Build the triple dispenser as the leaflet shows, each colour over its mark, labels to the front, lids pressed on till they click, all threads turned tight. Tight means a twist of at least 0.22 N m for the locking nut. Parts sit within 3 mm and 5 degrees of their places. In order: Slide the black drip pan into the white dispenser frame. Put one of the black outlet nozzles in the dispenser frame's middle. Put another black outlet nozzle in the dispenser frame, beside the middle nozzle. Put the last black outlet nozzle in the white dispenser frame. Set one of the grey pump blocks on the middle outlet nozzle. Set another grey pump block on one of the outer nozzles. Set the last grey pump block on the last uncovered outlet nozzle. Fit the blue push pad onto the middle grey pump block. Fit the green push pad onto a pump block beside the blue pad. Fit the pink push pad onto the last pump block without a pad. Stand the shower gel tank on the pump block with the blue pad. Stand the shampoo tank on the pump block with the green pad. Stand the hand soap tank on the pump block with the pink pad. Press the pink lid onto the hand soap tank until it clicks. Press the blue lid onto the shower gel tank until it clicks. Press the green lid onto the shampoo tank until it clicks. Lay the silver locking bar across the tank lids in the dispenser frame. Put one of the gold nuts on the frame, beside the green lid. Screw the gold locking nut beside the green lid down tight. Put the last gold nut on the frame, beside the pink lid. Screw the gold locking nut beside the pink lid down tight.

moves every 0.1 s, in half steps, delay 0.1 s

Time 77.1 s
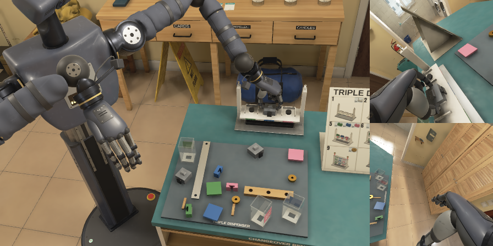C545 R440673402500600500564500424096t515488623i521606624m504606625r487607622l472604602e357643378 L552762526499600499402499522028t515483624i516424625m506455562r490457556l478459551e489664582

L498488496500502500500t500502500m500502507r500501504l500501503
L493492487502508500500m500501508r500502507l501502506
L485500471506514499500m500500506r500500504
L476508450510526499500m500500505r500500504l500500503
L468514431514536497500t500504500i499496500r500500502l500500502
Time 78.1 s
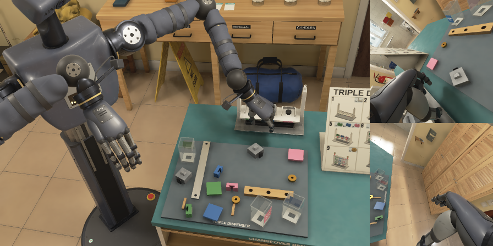C545 R440673402500600500564500424096t515488623i521606624m504606625r487607622l472604602e357643378 L539765500508598516423496564041t515491624i515415626m506457574r490459565l479461559e495677575

L470512430507528493500
L482510457506518495500
L490508477
L495504492500502500500
hold
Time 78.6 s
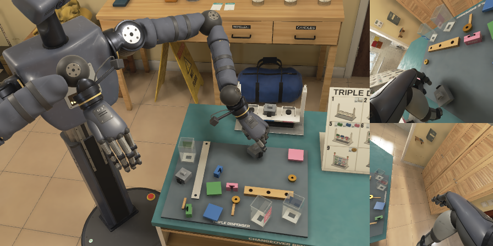C545 R440673402500600500564500424096t515488623i521606624m504606625r487607622l472604602e358643378 L533768484517596520440494580041t515492624i515415626m506457574r490460566l479461560e499687566

hold
hold
L500508500
L500516500
L500526500e503506492
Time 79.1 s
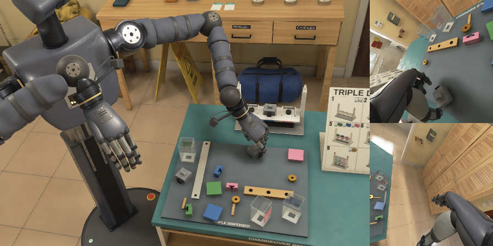C545 R440673402500600500564500424096t515488623i521606624m504606625r487607622l472604602e358643378 L533770483517596520440494580041t515492624i515415626m506457574r490460566l479461560e499688566

L502530500
L502526500498500498500
L500520500
L498510502500500500500
hold
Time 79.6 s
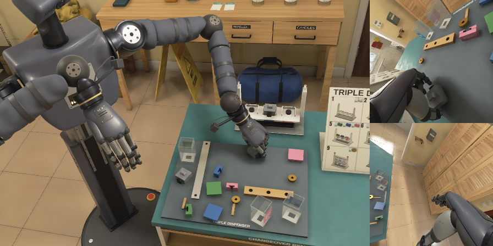C545 R440673402500600500564500424096t515488623i521606624m504606625r487607622l472604602e357643378 L533776483518596519440495580041t515492624i515415626m506457574r490460566l479461560e499690564

hold
Lt500495500i500504500
Li500510500
Lt500495500i500506500
Lt500496500i500505500
Li500503500
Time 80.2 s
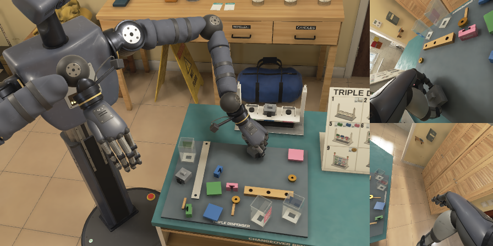C545 R440673402500600500564500424096t515488623i521606624m504606625r487607622l472604602e357643378 L533776484518596520440495580033t515487624i515422626m506457574r490460566l479461560e499690564

Lt501496500i501506499
Lt501487498i502516497m500500498r500500498l500499498
Lt502477496i503524494m500500497r500500497l501500497
Lt501474495i502525494m500500497
L500494500t502473495i503526494m500500497r500500497l501500497
L500488500m500500497r500500497
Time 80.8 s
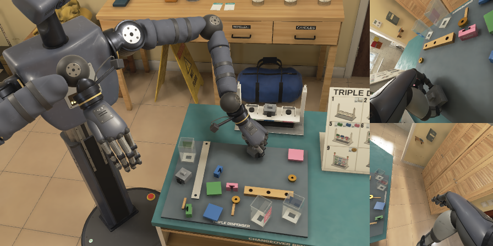C545 R440673402500600500564500424096t515488623i521606624m504606625r487607622l472604602e357643378 L533776484518596520440495580030t515486624i515425625m506457571r490460563l479461557e499690564

L500478498m500500497l500500498
L500472498t501476495i502524494m500500497r500499497l500500498
L500466500t501478496i501521495m500500497l500499498
L500466500t501480497i501520496m500500497r500499497l500499498
L500472500t501482497i502518496m500500497l500499498
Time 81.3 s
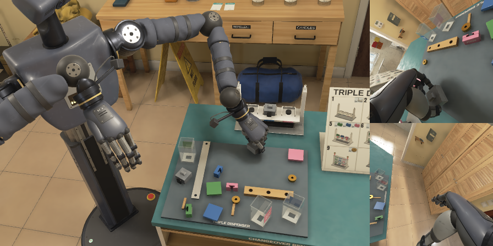C545 R440673402500600500564500424096t515488623i521606624m504606625r487607622l472604602e358643378 L533769483518596520440495580030t515486624i515425625m506456566r490459559l479460553e499687566

L498482500t501483498i502517497r500499498l500499498
Lt501485498i502516497m500499498
Li502515497r500499499l500499499
Lt501485498r500499499
hold
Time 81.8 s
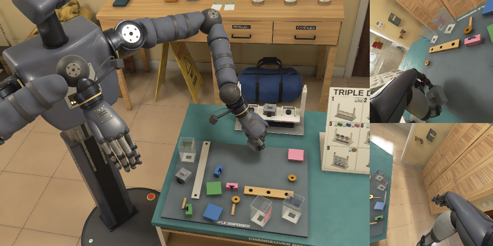C545 R440673402500600500564500424096t515488623i521606624m504606625r487607622l472604602e357643378 L533766483518596520440495580031t515486624i515424625m506456563r490458556l478459551e499686567

L500498500t501483498i502516497
L500492500
L502484500500502500500t501482497i502517496
L510476497500508500500
L518470496500516500500
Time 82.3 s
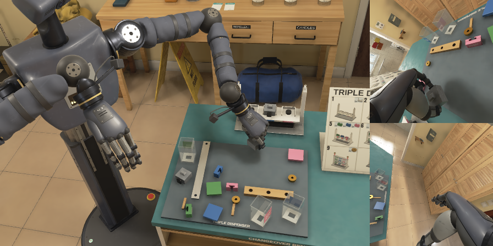C545 R440673402500600500564500424096t515488623i521606624m504606625r487607622l472604602e357643378 L533764483518596519441495581031t515486624i516425625m506455563r490458556l478458551e499685567

L530464497500528500500t501480497i501519496
L544462500500538500500t502478496i502521495
L557470509500542500500t502477496
L564480521500542500500
L570488540500540500500t501478496
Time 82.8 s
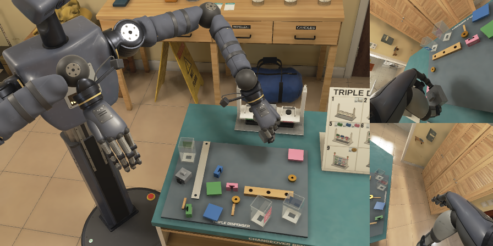C545 R440673402500600500564500424096t515488623i521606624m504606625r487607622l472604602e357643378 L544756484523596513468494595031t515486624i515425625m506455563r490458556l478458551e498680569

L571492556500536498500
L568496568498534498500
L565502581498532500500
L556506590500530500500
L542510591500532498500
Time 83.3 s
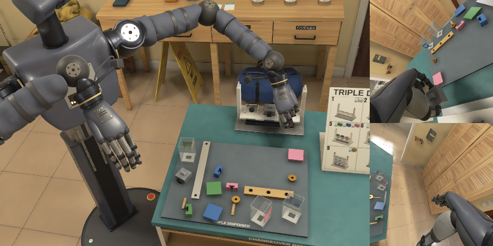C545 R440673402500600500564500424096t515488623i521606624m504606625r487607622l472604602e357643378 L563755501526596505499495600031t515486624i516425625m506455563r490458556l478458551e497679571

L527514584500530498500
L514516571500524500500
L504512552500516500500
L501508530500510500500
L499506516
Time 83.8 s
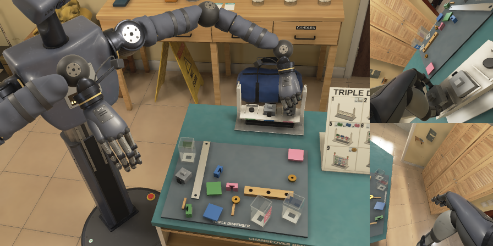C545 R440673402500600500564500424096t515488623i521606624m504606625r487607622l472604602e357643378 L569758519527596499520496598031t515486624i516425625m506455563r490458556l478458551e497680571

L498504504502502500500
hold
hold
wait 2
L498502500
L498504498
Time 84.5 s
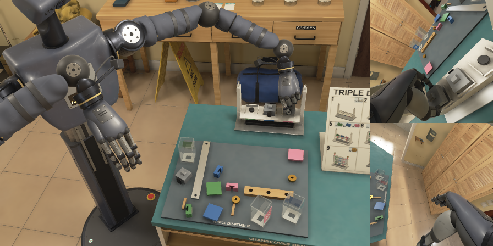C545 R440673402500600500564500424096t515488623i521606624m504606625r487607622l472604602e357643378 L569759521527596499521495598031t515486624i516425625m506455563r490458556l478458551e497680571

L498508500
L498510500
L500510500
L500508500
L500508500
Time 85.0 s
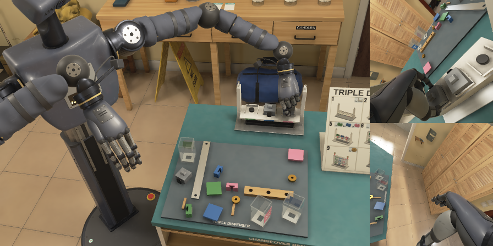C545 R440673402500600500564500424096t515488623i521606624m504606625r487607622l472604602e358643378 L568761520527596499521495598031t515486624i516425625m506455563r490458556l478458551e497681571

L500508500
L498508500
L498506500t503478496i502520496
hold
hold
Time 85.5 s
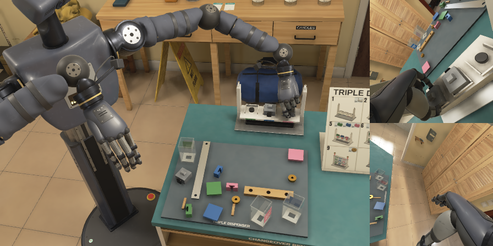C545 R440673402500600500564500424096t515488623i521606624m504606625r487607622l472604602e358643378 L568763520527596499521495598031t515486624i515425625m506455563r490458556l478458551e497682570

hold
Lt501485498i501515498
L500500500t500496500i500504500
L500498500t500501500i500499500
Lt500502500i500498500
L502498500t500503500i500497500
L500496500t500504500i500496500
L498490498
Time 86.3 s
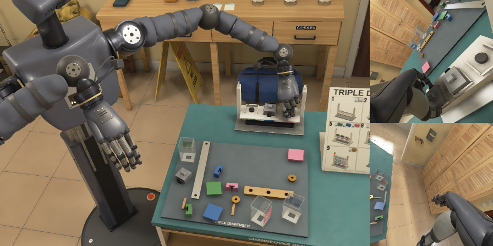C545 R440673402500600500564500424096t515488623i521606624m504606625r487607622l472604602e357643378 L568763521527596499521495598035t515488624i515421626m506455563r490458556l478458551e497682570

L498484496t500501500i500497500m500501505r500502503l500501501
L491478485500504502500t500499500m500502507r500502506l501502505
L479474470500508504500m500502507r500502506l500501504
L465472449501512508500m500500506r500500503l501502504
L454472434503516510500t500502500i500497500m500499504r500500502l500501504
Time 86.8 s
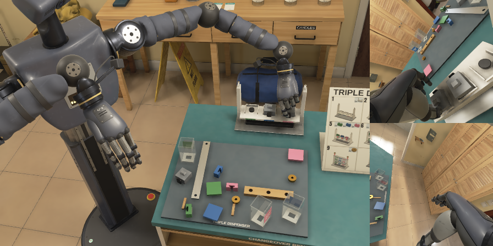C545 R440673402500600500564500424096t515488623i521606624m504606625r487607622l472604602e357643378 L566758517526597498524495597037t515490624i515418626m506457569r490460561l478460555e497680571

L441478417503518510500m500499503r500500502l501501504
L430486408503518512500e511502483
L420492411505516510500m500500501r500500502
L413492417503512508500r500500502
L403496426503508506500
